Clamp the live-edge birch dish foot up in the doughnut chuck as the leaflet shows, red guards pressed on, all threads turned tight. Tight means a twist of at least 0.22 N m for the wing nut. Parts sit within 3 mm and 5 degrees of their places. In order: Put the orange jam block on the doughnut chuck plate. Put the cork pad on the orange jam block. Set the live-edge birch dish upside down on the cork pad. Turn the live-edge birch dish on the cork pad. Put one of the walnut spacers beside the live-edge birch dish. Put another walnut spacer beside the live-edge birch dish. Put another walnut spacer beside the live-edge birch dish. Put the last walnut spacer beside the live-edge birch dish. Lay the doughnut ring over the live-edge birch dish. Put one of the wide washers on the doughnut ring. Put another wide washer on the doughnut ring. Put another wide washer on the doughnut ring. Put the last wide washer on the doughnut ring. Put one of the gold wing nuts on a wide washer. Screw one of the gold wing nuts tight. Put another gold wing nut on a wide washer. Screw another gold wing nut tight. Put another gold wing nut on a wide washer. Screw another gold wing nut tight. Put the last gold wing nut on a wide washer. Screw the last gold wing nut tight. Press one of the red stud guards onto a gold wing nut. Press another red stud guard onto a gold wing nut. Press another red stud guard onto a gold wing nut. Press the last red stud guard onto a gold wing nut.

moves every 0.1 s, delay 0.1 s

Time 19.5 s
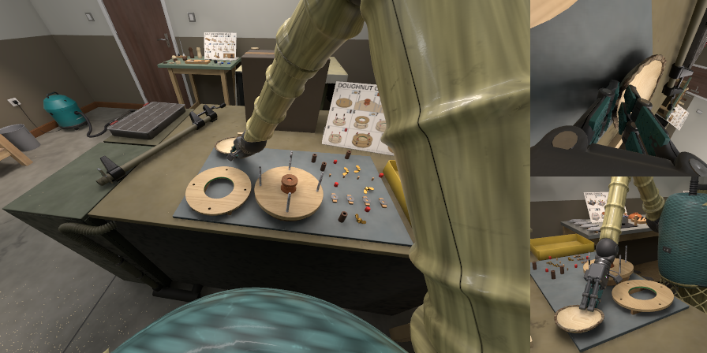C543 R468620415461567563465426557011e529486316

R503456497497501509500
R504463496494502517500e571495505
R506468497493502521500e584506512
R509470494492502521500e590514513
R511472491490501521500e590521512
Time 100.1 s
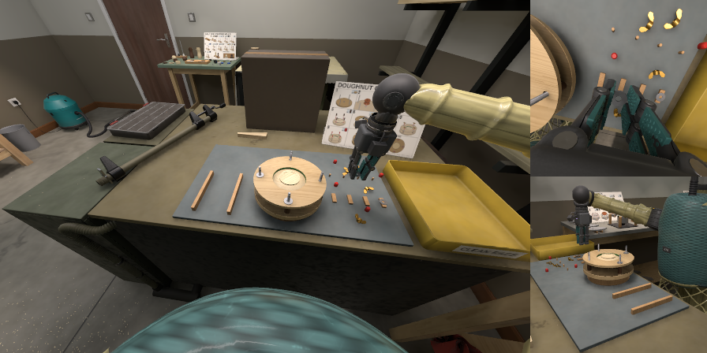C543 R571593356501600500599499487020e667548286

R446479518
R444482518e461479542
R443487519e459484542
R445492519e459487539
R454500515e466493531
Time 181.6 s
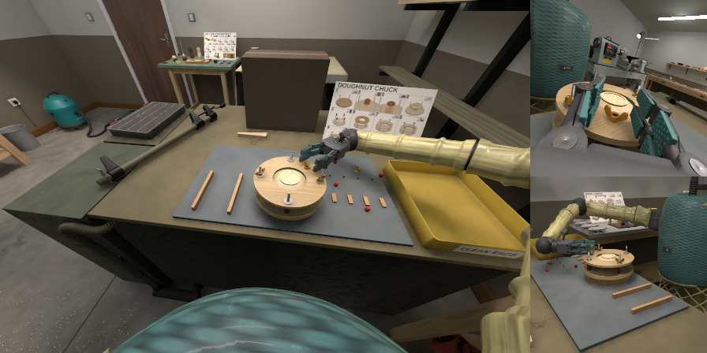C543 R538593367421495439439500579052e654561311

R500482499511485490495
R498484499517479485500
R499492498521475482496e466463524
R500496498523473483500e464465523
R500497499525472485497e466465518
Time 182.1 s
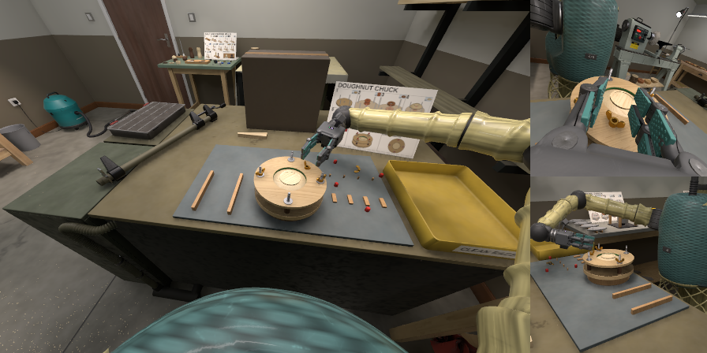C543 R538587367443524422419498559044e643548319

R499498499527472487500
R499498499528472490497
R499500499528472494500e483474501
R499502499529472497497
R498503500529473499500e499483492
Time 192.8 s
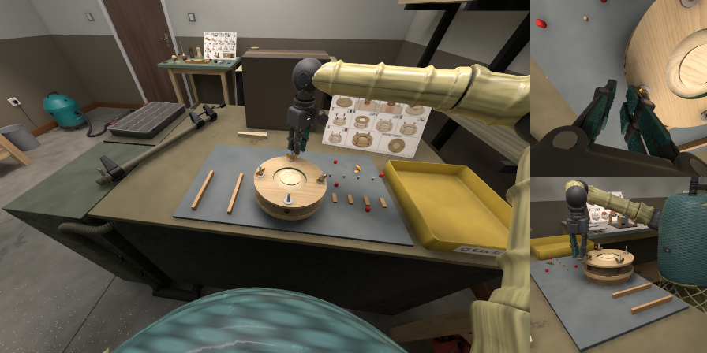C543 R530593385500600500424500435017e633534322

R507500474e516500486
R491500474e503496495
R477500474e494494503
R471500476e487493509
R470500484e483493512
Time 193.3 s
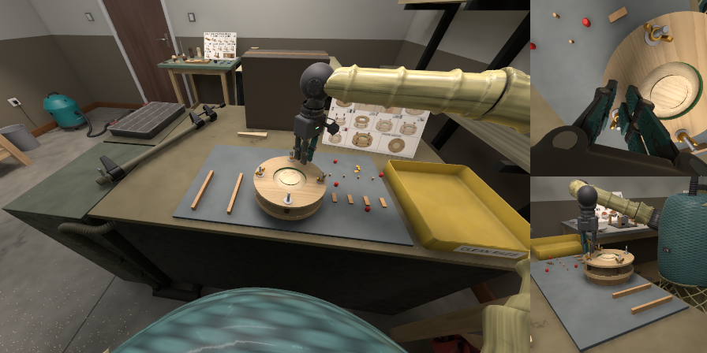C543 R531593370500600500424500435017e638532317

R472500495e481495514
R474500511e478497517
R476500525e476499519
R477500529e475501519
R480500527e478502516
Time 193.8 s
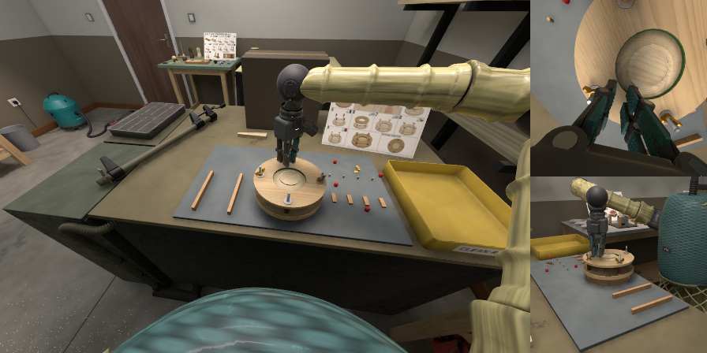C543 R516593372500600499424500435017e627530325

R495500526e488503509
R512500526e502505501
R525500525e511507496
R530500523e515507493
R529500514e517505490
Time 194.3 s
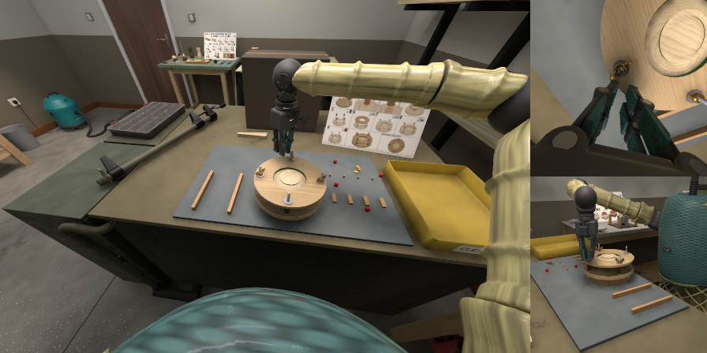C543 R517593386500600499424499435017e622532329

R526500501e519503488
R525500486e523501483
R523500474e526500479
R522500470e526500478
R517499472e522500481
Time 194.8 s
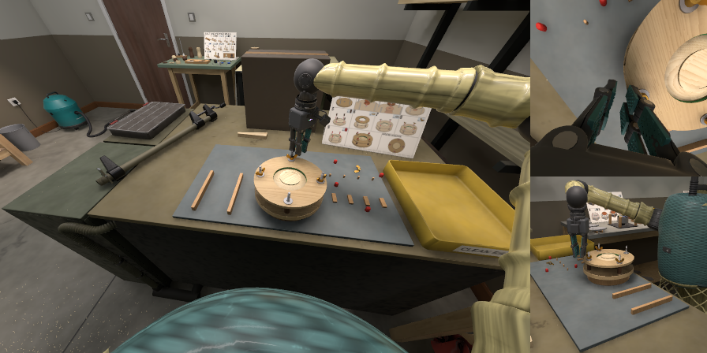C543 R531593384500600500424500435017e634534321

R501500474e511498490
R484500475e498496500
R473500475e490493506
R470500477e486492509
R471499488e483494512
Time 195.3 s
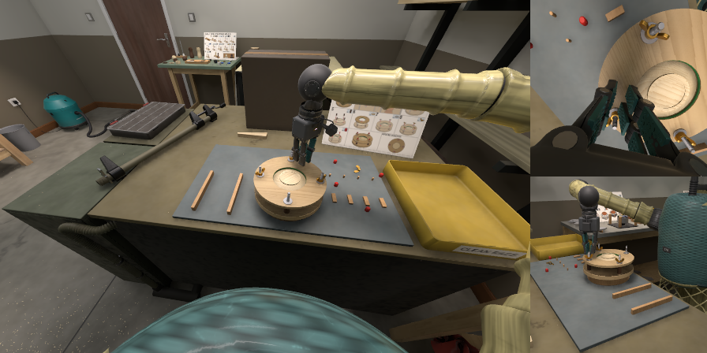C543 R529593369500600500424500435017e637532317

R473500502e480496515
R475500517e477498518
R476500527e476500519
R478500529e476502518
R484500527e480502514
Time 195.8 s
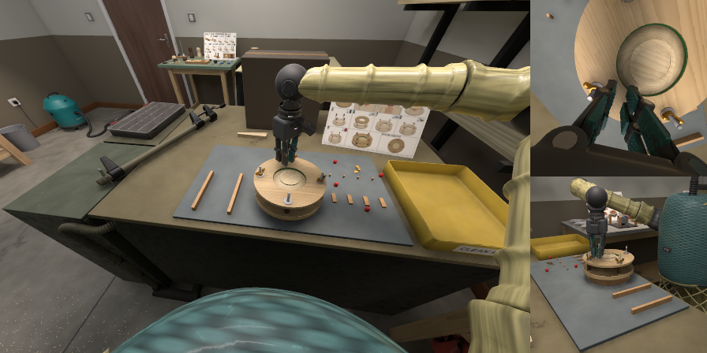C543 R515593373500600499424500435017e626530326

R501500525e494504506
R518500525e508506498
R528501525e513507495
R530501522e515507493
R528500510e518504489
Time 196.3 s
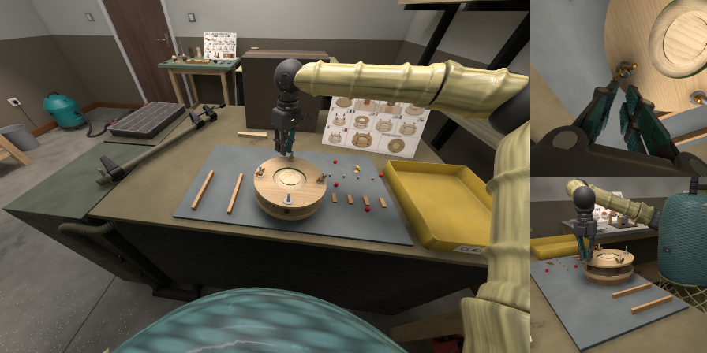C543 R518593387500600499424499435017e623532329

R526499495e521501485
R525499481501500500500e525501481
R523500472e527502479
R519500470
R513499472
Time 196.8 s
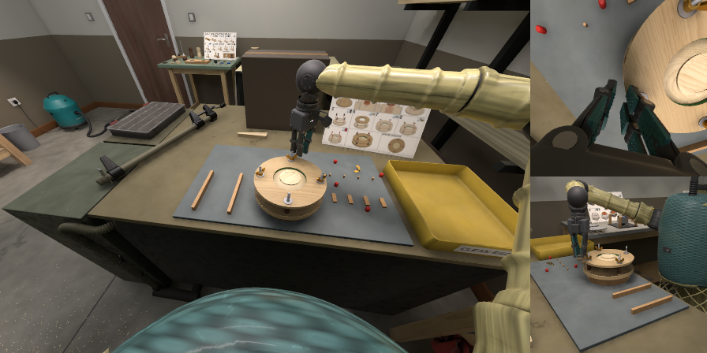C543 R532594383500600500424500435017e635534320

R496500474
R479500476e493496504
R470500476e486495510
R470500478e485494511
R473499493e481494514
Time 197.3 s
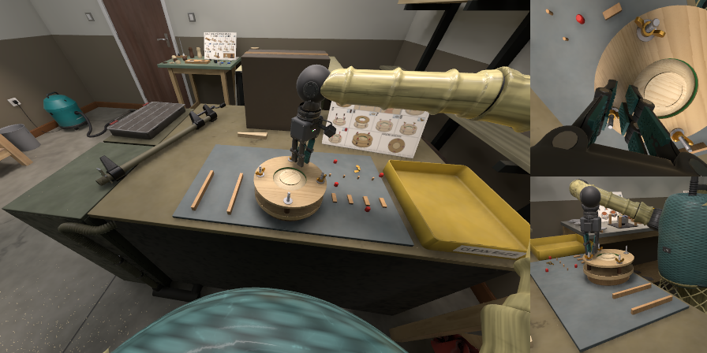C543 R528594368500600500424500435017e637532317

R474500509e477497517
R474501522e475499519
R476500527e475501519
R482500528e478502516
R490500528e484503512
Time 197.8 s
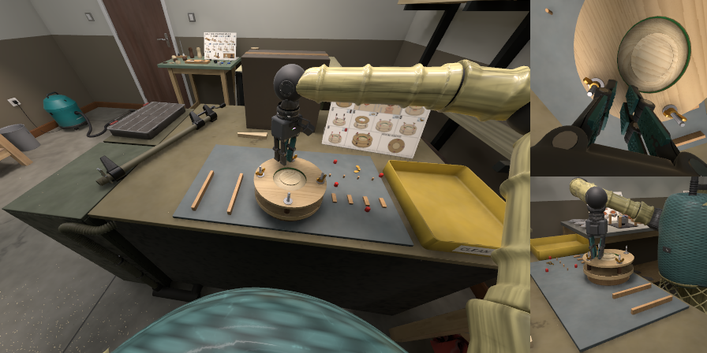C543 R514594374500600500424500435017e625530327

R502500530e493505507
R512500530e500506503
R511500519
R504500506
hold
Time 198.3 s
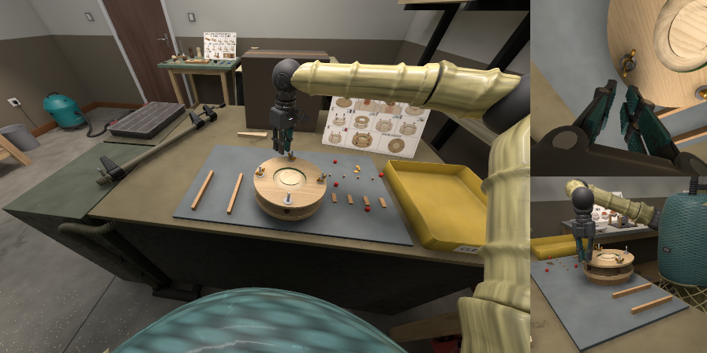C543 R515594388500600499424499435017e620532330

hold
R508500492500503500500
R515500483500505500500
R518499477
R516499478500504500496e519500486
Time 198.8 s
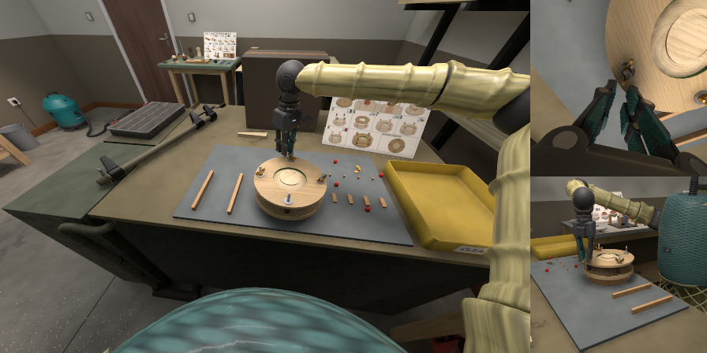C543 R518594384500600500421500438017e624531327

R511500486500520500500e512497489
R505500494499537500500e504490492
R501499498499546500500e498486495
R499499499499548500500
R499499499499549500500e496484495
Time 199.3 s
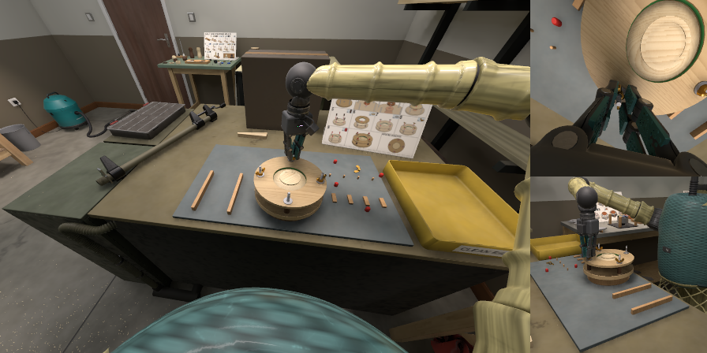C543 R523594378500600500402500481014e629528322

R499499500500549501500
R500500501500549501500e496485494
R500500500500549500500e495486495
R499499500500549500500
R499499500500549501500e493482493
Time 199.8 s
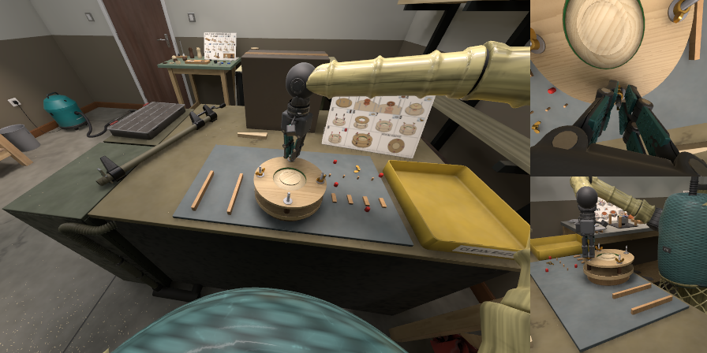C543 R523594378500600500426500567014e627519319

R499499500500549501500e493483494
R499499500500545500500e492483494
R499499500500528500500
R499499500500511500500
hold
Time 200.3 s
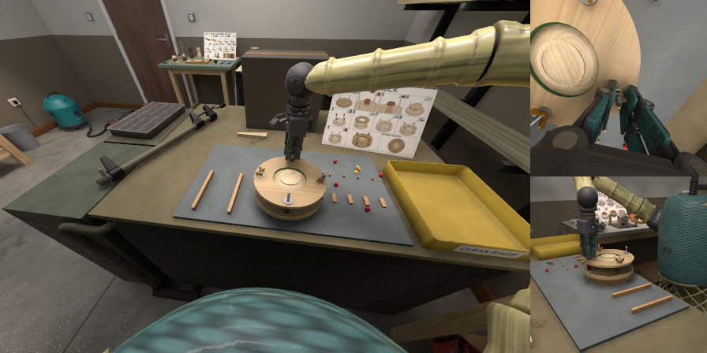C543 R524594378500600500495500600016e623510316

hold
R499499500500501500519
hold
hold
R500500500
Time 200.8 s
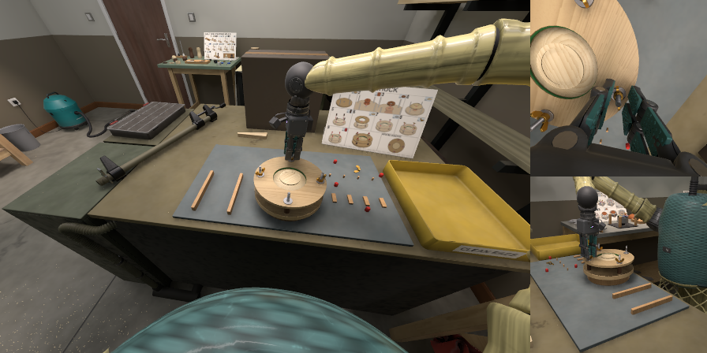C543 R523594378500600500497500600034e623510316

hold
hold
hold
R503480500500502500500
R510462502500504500506e506488486
R527464505500507500500e517494481
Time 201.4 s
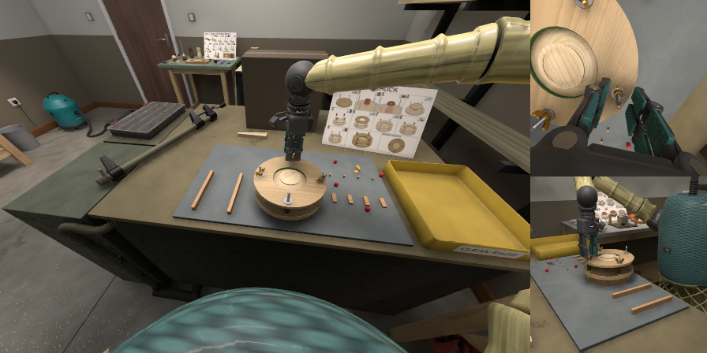C543 R524591378500600500498500600035e623508314

R545481509500510500509e526501478
R556494513500511500500e530506477
R557500512500510500504e530510479
R555505511500510500500e528512481
R555509512500510499503e526514483
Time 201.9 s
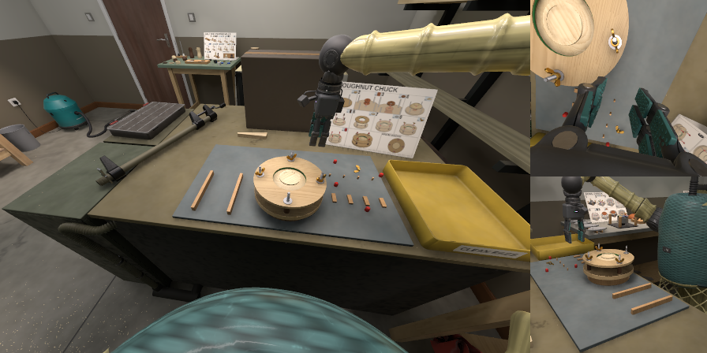C543 R547581383499600500515500599049e636509303

R555514512500509499500e524515484
R553518511500509500503e522515485
R552521511500510500500e520516487
R550526511500510499500e518518490
R545532510500510499500e516518492
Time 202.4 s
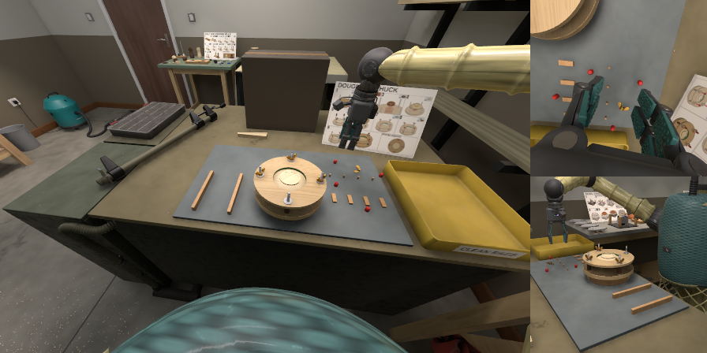C543 R577589389499600500533500594055e649518294

R539537509500510499500e514519495
R530542506500509499500e511519499
R518542504500508499500e507516502
R508526502501505499500
R501508500
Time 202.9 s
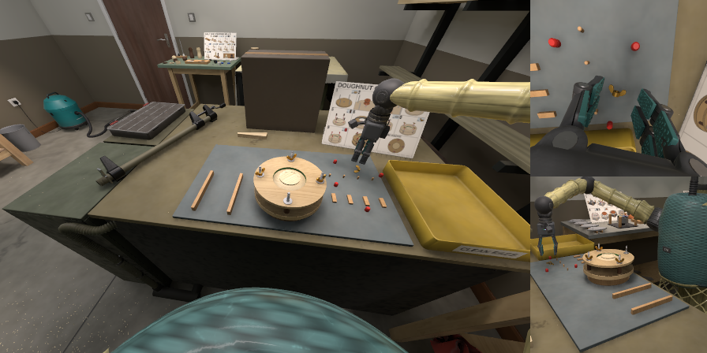C543 R595609393500600499549501587055e656528293

hold
R499499500500500500500
hold
R499501500500501500497
R494509502500504500500
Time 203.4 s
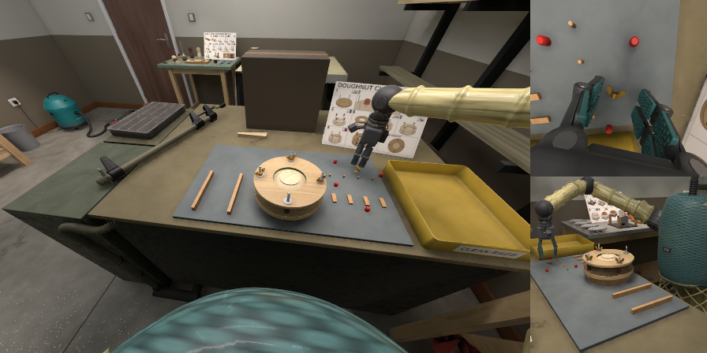C543 R596612394500600500551500586055e656528293

R490518504500507500500
R492520504500506500500
R497517501500503500500e499507506
R499514499e501508504
R499512500
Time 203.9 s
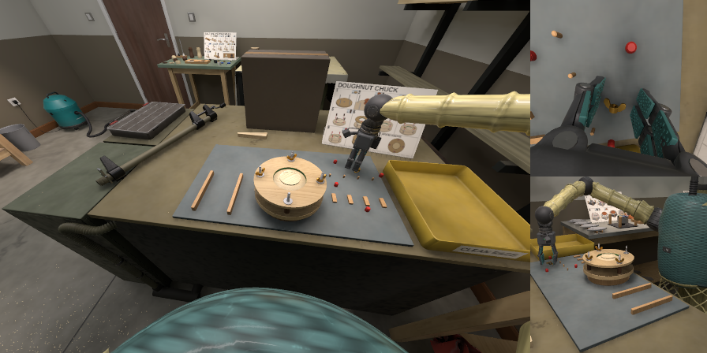C543 R593619395500600500558500582052e655530297

R499507500
hold
hold
R500500500500500500479
hold
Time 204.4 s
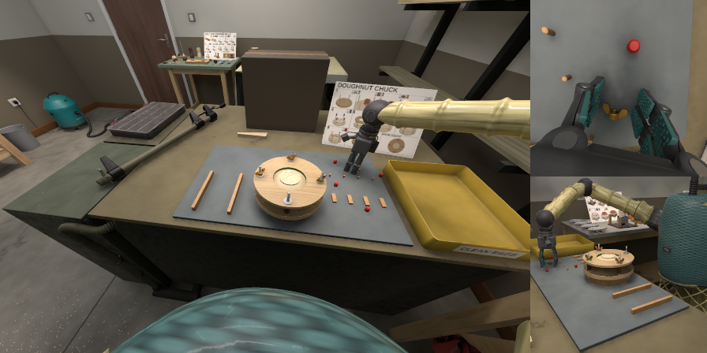C543 R593623395500600500558500582052e655531297

hold
hold
hold
hold
R498485500502491504500
R496470499504481508500e513504483
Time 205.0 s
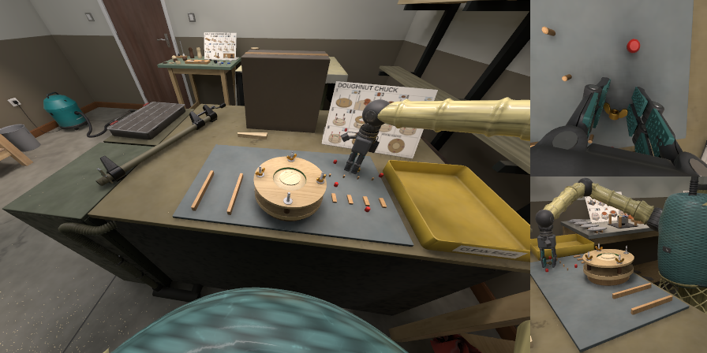C543 R593623395500600500558500582037e655531297

R494465497505472511500e517510480
R492471496505467514500e517516483
R489474496503464516500e514519489
R486475493501464517500e508519498
R481476491498464518500e502516506
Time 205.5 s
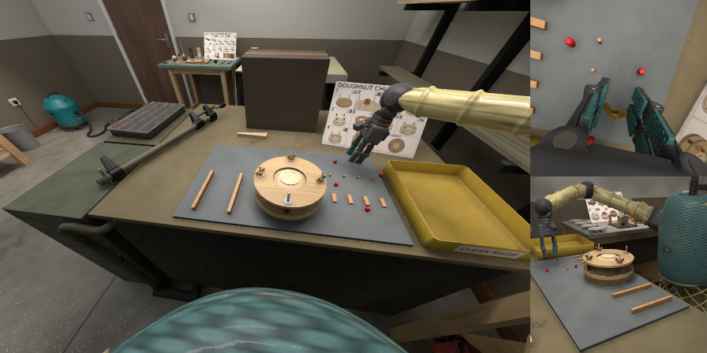C543 R589607393477597501509501600037e662537289

R477477489496464519500e496514515
R474478487493465519500e490512523
R471479485490466519500e484512531
R465479483486467520500e479513536
R460480480482470520500e474515541
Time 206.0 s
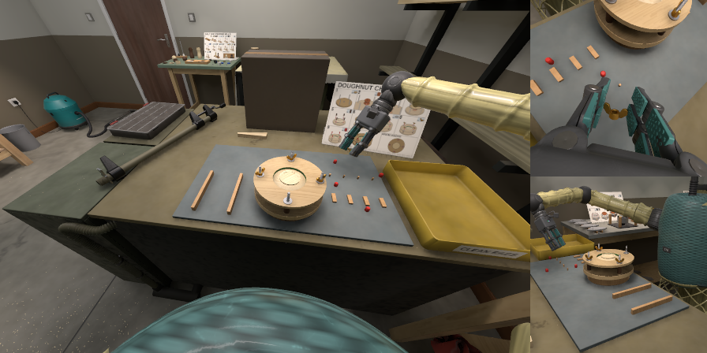C543 R577595387453583469446500584037e659544298

R454482477478474520500
R450485475474479521500
R446490474470487522500e476529534
R445496474468496522500e486537523
R454507478469504521500e498544510
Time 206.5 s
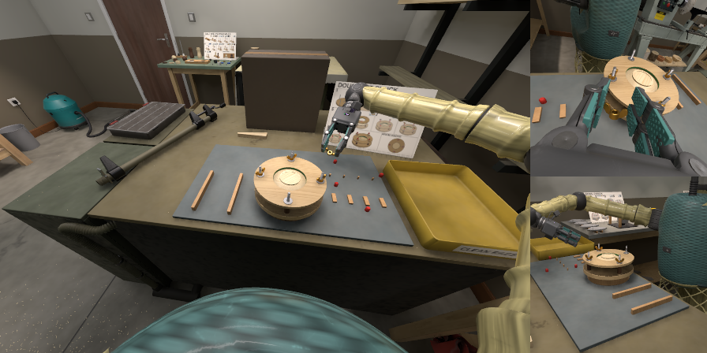C543 R553586374451540423416500554037e646554318

R467517485472509519500
R482519493482508512500
R493515498
R498508499499501501500
hold
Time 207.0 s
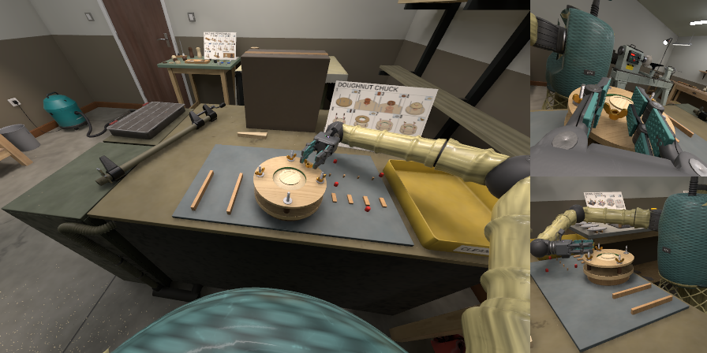C543 R537592367439495421421500561037e645571320

hold
hold
R499499500499500499515
hold
R500500500500500500500
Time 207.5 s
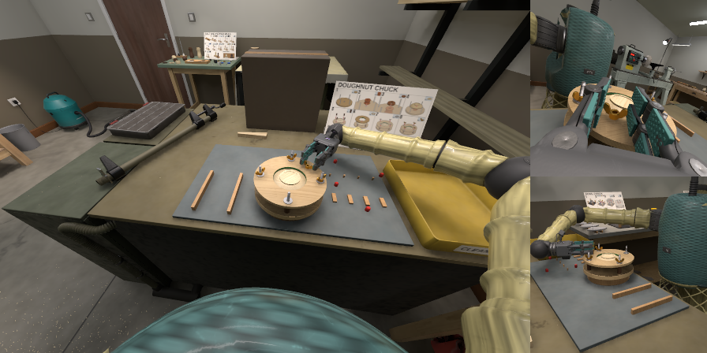C543 R538592367439495421421500561039e645571320

hold
hold
R499500499
hold
hold
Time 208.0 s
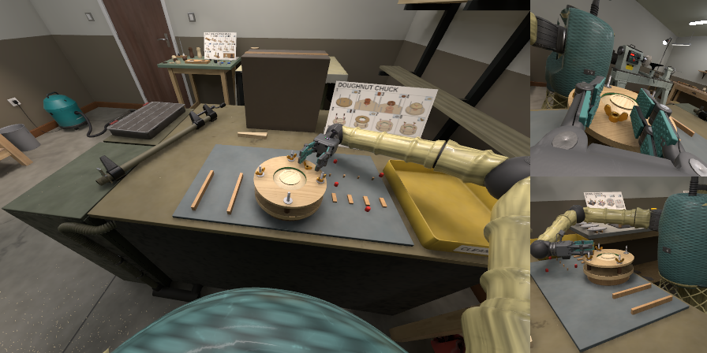C543 R538593367439495421421500561052e646571320

hold
R500489500508497494497
R500479500517493488500
R498481498526489483494e487456506
R498490498530485482492e483456507
R500494499532481483500e481458507
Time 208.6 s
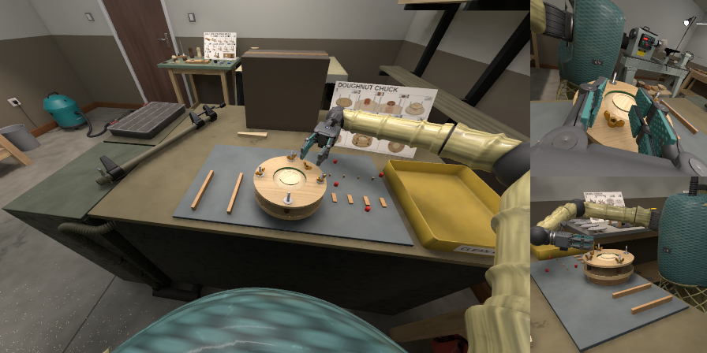C543 R538587367448521417415499553045e643559322

R499495498532479486497e480460506
R498496497531476490500e481465505
R498498497530472493500
R498501499528470496500e484456495
R498503499526469499496e486447487
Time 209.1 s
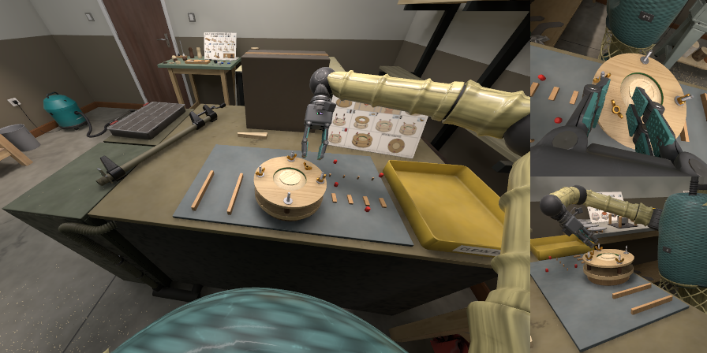C543 R538585366490574434401499513038e633540324

R499503499525468502500e492452482
R499504499524467505500
R500505501522467509500
R500506501520467511500
R499505501518466512500e528516483
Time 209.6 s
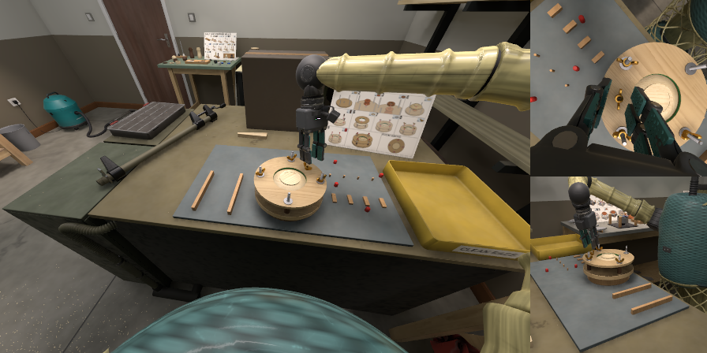C543 R537588366512596475411499454034e632522317

R498504500516468513500e530522483
R499503500509481508500e520515489
R500501500503494503500
hold
hold
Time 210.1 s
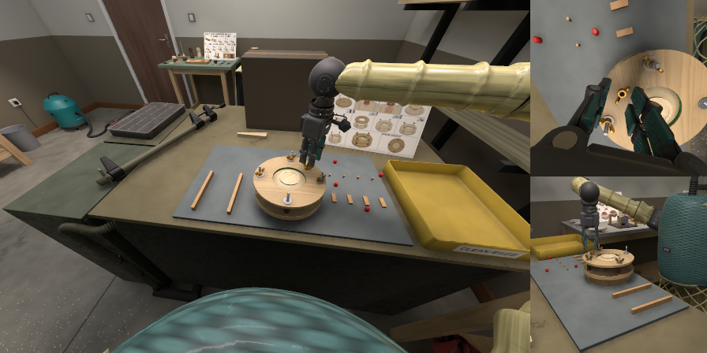C543 R537590366501600500439501421034e643529310

R499503498500513501495
R497506497500524501494
R496508497500524500500e498496500
R497510498499518500500e499501502
R498513499499510500500e499503503
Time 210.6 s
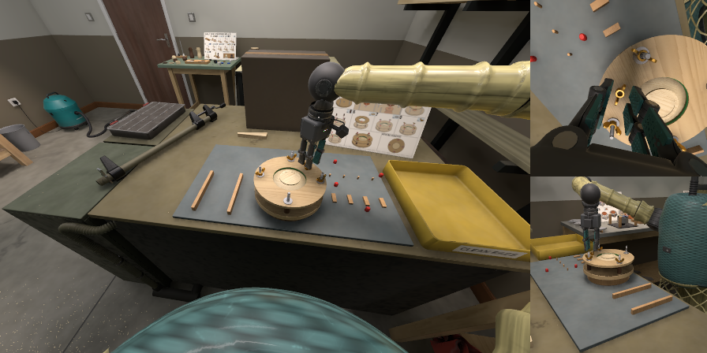C543 R536592366500600500420500439028e642527310

R499513499e500505503
R499508499
R500503500500500500478
hold
hold
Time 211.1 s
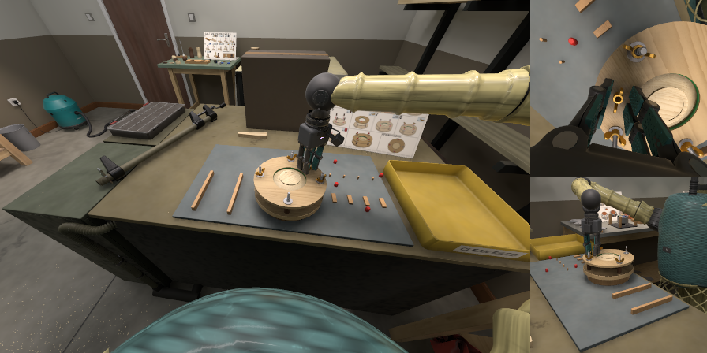C543 R536597365500600500415500447028e642528311

hold
hold
hold
R498487497500489500500
R497476493500477500500
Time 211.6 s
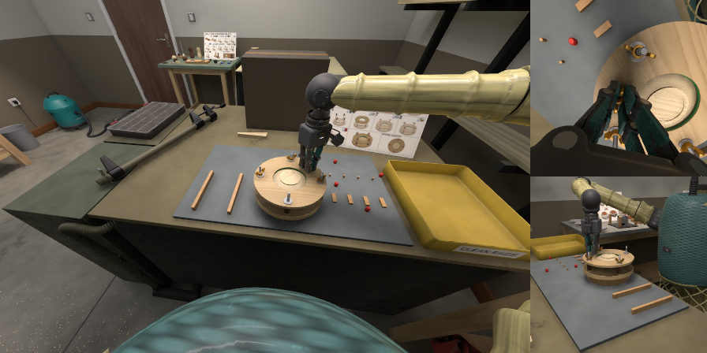C543 R536596365500600499416500445010e642528311

R494475488501469500500e501498498
R491481484500465500500e501503501
R490486480500463500500e500503501
R488489477500463500500e499502502
R487490474500463499500e498502504
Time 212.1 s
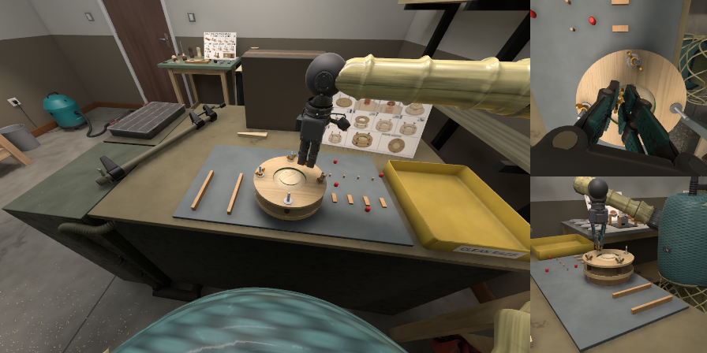C543 R532585357500600500464500407010e642527310

R487492475500463499500e497503505
R487494474499463500500e497504505
R487494473499464500500e496504506
R486495473500463500500e495504507
R486497473500463500500e494505508
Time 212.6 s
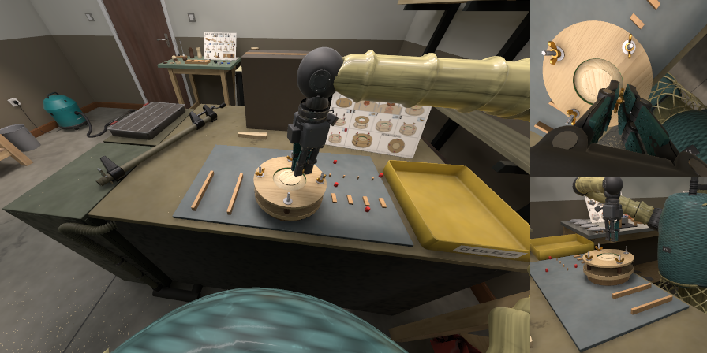C543 R525581343500600500533500406010e641529312

R486499474499463500500e494506509
R487500474499464500500e493507510
R487501475500463500500e493508511
R488502477500464500500e492509512
R491505483499470500500e493510511
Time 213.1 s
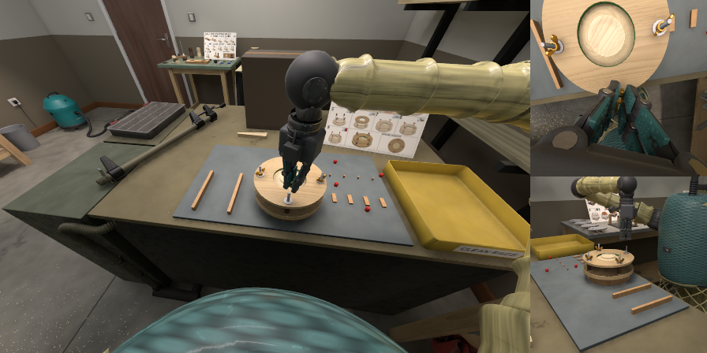C543 R518581328500600501586500450010e638532317

R494506489499476500500e495510509
R496505493500482500500e497508506
R498503495500487500500e498506504
R499501497500492500500
R499501498500496500500
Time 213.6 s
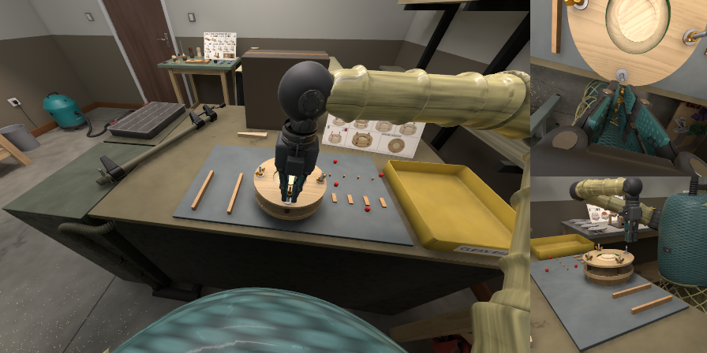C543 R515583323500600500599500485010e635536321

hold
hold
hold
R502502513
R504504523
R503506517500500500500e502509502
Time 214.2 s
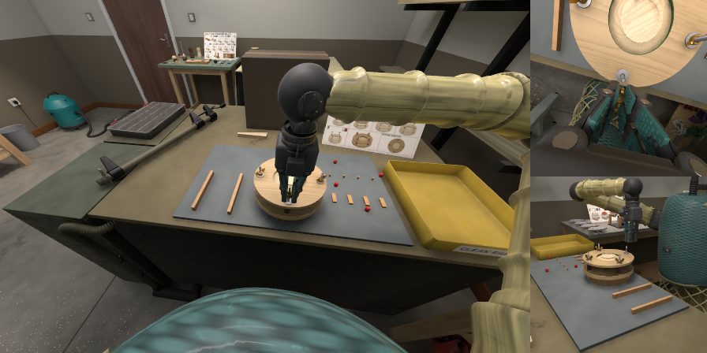C543 R515584325500600500599500487010e635537322

R501507505
R499506500
R499504500
R500503500
R500502500
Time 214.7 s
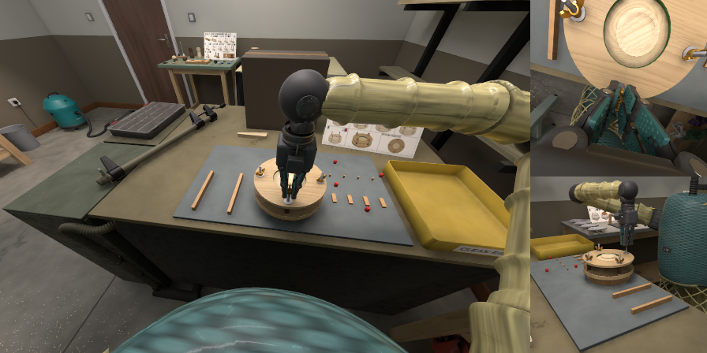C543 R516587330500600500599500487010e636540323

R500503499
R499503500
R499502500
hold
hold
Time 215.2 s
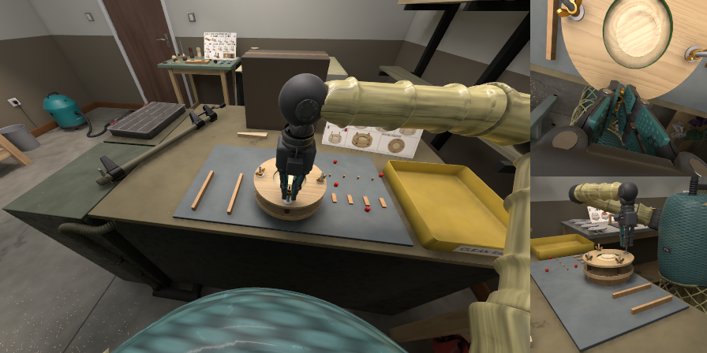C543 R516589329500600500599500487010e636541323

hold
R500508500
R500516500e501511503
R500516500
R500511500
R499505500
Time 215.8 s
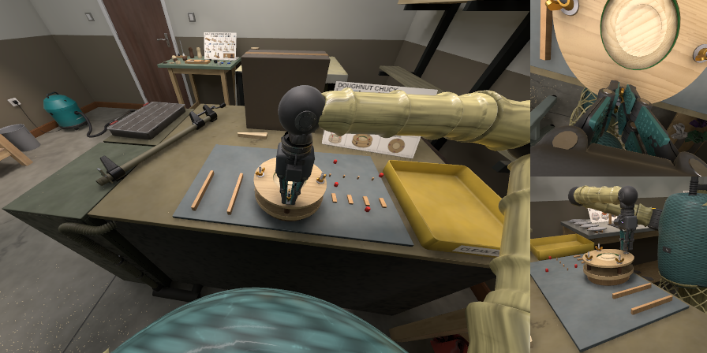C543 R516594329500600500599500487010e636544323

R499501500500504500500
R500501500500522500500e500493497
R500501500500542500500e501488495
R500501500500552500500
R500501500500554500500e500480492
